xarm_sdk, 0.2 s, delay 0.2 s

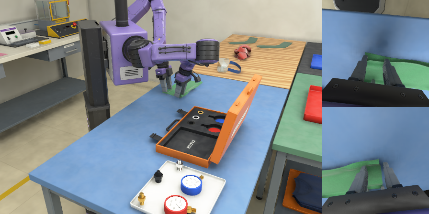R 322 -96 19, -14 18 -97, -81 -59 0, 40. L 282 -12 21, 13 -18 -98, 81 59 0, 40. Base. Camera -243 -1402 643, 30 84 -45, 94 -33 0
right.set_servo_cartesian([321.7, -96.2, 19.5, 179.8, 13.1, -53.8])
right.set_gripper_position(363)
left.set_servo_cartesian([282.0, -12.1, 20.6, -179.9, 12.8, 126.1])
left.set_gripper_position(364)
base.move(0.0, 0.0, 0.0)

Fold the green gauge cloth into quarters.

right.set_servo_cartesian([321.5, -95.5, 11.9, 179.9, 13.0, -53.8])
left.set_servo_cartesian([281.4, -11.3, 12.6, -180.0, 12.9, 126.0])
base.move(-0.1, 0.0, 0.0)
